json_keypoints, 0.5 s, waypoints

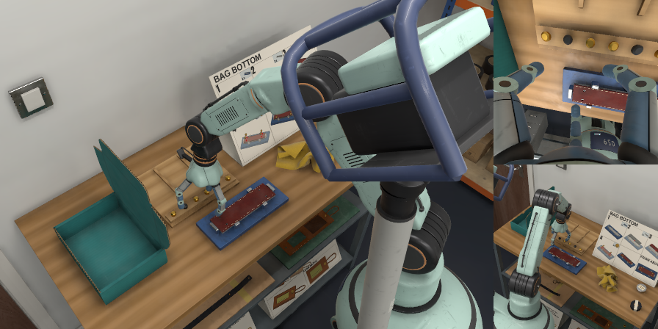R 469 169 82, -3 13 -99, -44 -89 -11, 97, tips 0 -61 147, 47 27 147, -47 27 147. Base. Camera -162 612 1095, 48 -46 -75, -69 -73 0
{"arm": {"points": [473.4, 152.5, 201.1, 494.8, 220.9, 88.5, 443.9, 116.3, 76.1], "thumb": [0.0, -61.4, 147.0], "index": [46.6, 26.7, 146.7], "middle": [-47.2, 27.2, 146.8]}, "base": [0.0, 0.0, 0.000]}

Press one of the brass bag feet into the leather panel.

{"arm": {"points": [509.4, 234.3, 180.3, 529.0, 266.9, 60.1, 487.6, 201.9, 60.4], "thumb": [0.0, -44.6, 146.5], "index": [25.7, 14.9, 132.7], "middle": [-26.5, 15.5, 132.6]}, "base": [-0.2, 0.0, 0.000]}
